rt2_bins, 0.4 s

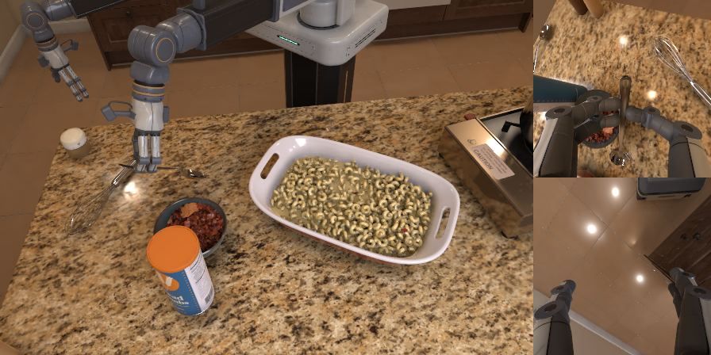R 645 -387 895, 0 0 -100, 0 100 0, 126, tips 0 -75 146, 12 74 147, -12 74 147. L 796 265 1078, 49 11 -87, -31 -90 -29, 5, tips 0 13 129, 12 -9 130, -12 -9 130. Camera 1046 868 1712, -46 -46 -76, -65 75 -6

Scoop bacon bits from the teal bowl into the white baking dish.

0 128 128 128 128 128 128 0 128 128 128 128 128 128 128 128 128 171 129 147 124 106 79 255 128 128 128 128 128 128 128 128 128
